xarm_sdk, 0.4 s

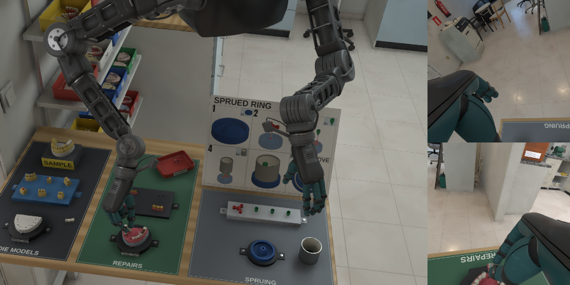R 319 -501 985, 33 13 -93, 38 -92 1, 0, tips 15 37 124, 16 57 126, 7 44 67, -10 41 60. L 561 -128 1164, -1 -5 -100, -99 11 0, 96, tips 15 12 123, 21 -106 124, 4 -106 125, -13 -107 122. Camera 1199 -797 2053, -65 41 -63, 49 87 6
right.set_servo_cartesian([319.4, -501.4, 985.1, 179.6, -20.9, 22.6])
right.set_gripper_position(0)
right.move_thumb(15.3, 37.4, 124.4)
right.move_index(16.3, 56.7, 125.6)
right.move_middle(6.6, 43.6, 66.8)
right.move_ring(-10.0, 41.3, 59.7)
left.set_servo_cartesian([561.4, -128.3, 1164.5, 180.0, -3.1, -96.2])
left.set_gripper_position(850)
left.move_thumb(15.1, 12.0, 123.1)
left.move_index(21.1, -105.6, 124.2)
left.move_middle(4.0, -106.2, 125.3)
left.move_ring(-12.6, -106.9, 121.5)

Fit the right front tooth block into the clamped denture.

right.set_servo_cartesian([322.4, -505.2, 966.4, 179.3, -20.2, 21.7])
right.move_thumb(16.1, 42.8, 122.9)
right.move_index(17.0, 51.3, 123.7)
right.move_middle(6.5, 43.6, 67.2)
right.move_ring(-10.0, 41.4, 59.7)
left.set_servo_cartesian([561.2, -128.3, 1164.2, 179.9, -3.2, -96.1])
